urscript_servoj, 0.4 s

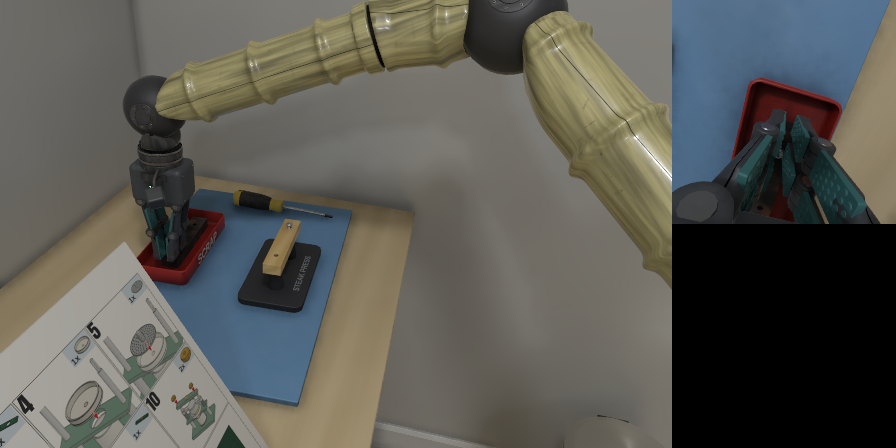R joints 126 28 32 75 -45 -67 -89, 901 -312 857, 0 1 -100, 95 32 1, 10. Torso joints 454. Base. Camera 346 209 1360, 38 -76 -53, -88 -48 7
servoj([2.1978, 0.4884, 0.5526, 1.3043, -0.7876, -1.1634, -1.5467])
rq_move(233)
set_torso([0.454])
set_base([0.000, 0.000, 0.0000])

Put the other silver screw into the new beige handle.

servoj([2.2082, 0.4874, 0.5535, 1.2994, -0.7823, -1.1768, -1.5506])
rq_move(254)
set_base([0.000, 0.000, -0.0001])
